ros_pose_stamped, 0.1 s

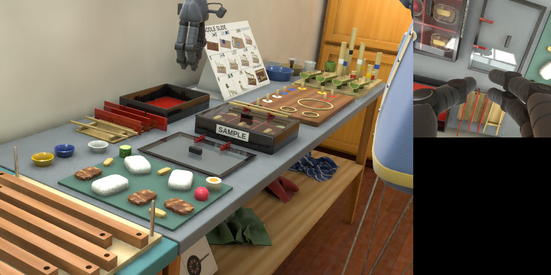R 686 -167 244, 0 0 -100, 1 100 0, 16, tips 0 -20 176, 15 19 178, -15 19 178. Camera 197 1080 520, 30 -89 -35, -93 -35 8
pose: {position: {x: 0.6865, y: -0.1669, z: 0.2440}, orientation: {x: -0.004, y: -1.000, z: -0.001, w: 0.001}}
gripper: {position: 0.0159}
thumb: {thumb_x: 0.0000, thumb_y: -0.0198, thumb_z: 0.1764}
index: {index_x: 0.0152, index_y: 0.0186, index_z: 0.1780}
middle: {middle_x: -0.0152, middle_y: 0.0186, middle_z: 0.1780}

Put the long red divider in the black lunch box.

pose: {position: {x: 0.7129, y: -0.1749, z: 0.2306}, orientation: {x: 0.177, y: -0.984, z: 0.003, w: 0.001}}
gripper: {position: 0.0162}
thumb: {thumb_x: 0.0000, thumb_y: -0.0207, thumb_z: 0.1758}
index: {index_x: 0.0152, index_y: 0.0184, index_z: 0.1781}
middle: {middle_x: -0.0152, middle_y: 0.0184, middle_z: 0.1781}
